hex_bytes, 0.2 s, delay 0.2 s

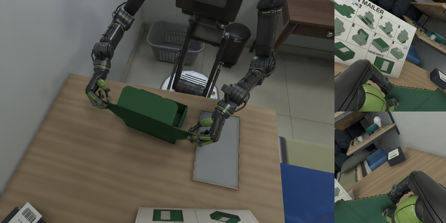R -223 626 350, 53 43 -73, -81 0 -59, 0, tips 15 36 124, 23 50 125, 7 52 124, -10 40 61, -21 40 55. L 92 623 223, -90 41 -15, -16 0 99, 1, tips 14 -33 124, 23 -49 125, 6 -50 123, -10 -40 60, -21 -40 54. Base. Camera 798, 2 89 46, 100 -2 0

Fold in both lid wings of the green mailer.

7E97637DE78980183FFF08008008008008008008008008008008008007F980B7F17EE89B7D18867F97B5FFF800800800800800800800800800800800800800800800800800800
